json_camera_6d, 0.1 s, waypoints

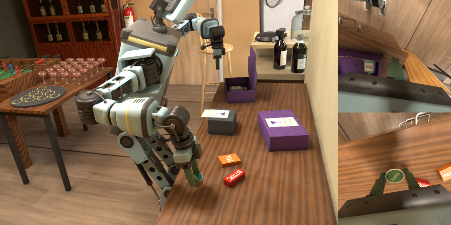R 82 209 969, 28 89 35, 30 -43 85, 49. L 289 -269 1786, 10 86 49, 12 -50 86, 0. Base. Camera 675, -10 -90 -43
{"right": {"position": [0.082, 0.209, 0.969], "rotation": [-0.910, 0.136, 0.393, 0.304, -0.426, 0.852], "gripper": 0.049}, "left": {"position": [0.289, -0.269, 1.786], "rotation": [-0.987, 0.027, 0.160, 0.125, -0.503, 0.855], "gripper": 0.000}, "base": [0.000, 0.000, 0.000]}

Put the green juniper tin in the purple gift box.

{"right": {"position": [0.142, 0.120, 1.093], "rotation": [-0.922, 0.154, 0.354, 0.258, -0.437, 0.862], "gripper": 0.046}, "left": {"position": [0.289, -0.268, 1.787], "rotation": [-0.987, 0.026, 0.159, 0.123, -0.513, 0.849], "gripper": 0.000}, "base": [0.000, 0.000, 0.000]}
